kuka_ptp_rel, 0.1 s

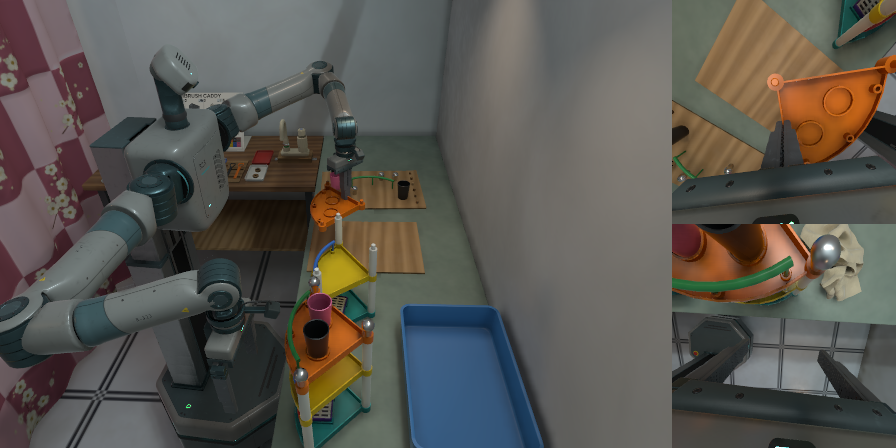R joints 83 96 -73 117 95 -99 21, 384 -580 255, 0 0 -100, 0 -100 0, 128. L joints 105 49 -109 124 94 -78 33, 501 235 192, 0 0 -100, -65 -76 0, 2. Torso joints 754. Base. Camera 668 -1091 1031, -12 80 -59, 99 14 -2

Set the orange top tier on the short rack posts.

R: PTP_REL {A1 -0.03, A2 0.00, A3 -0.04, A4 0.01, A5 -0.03, A6 0.06, A7 0.01}
L: PTP_REL {A1 1.89, A2 -0.61, A3 1.20, A4 -1.26, A5 2.63, A6 -1.67, A7 -0.70}
L: GRIP(0.0)
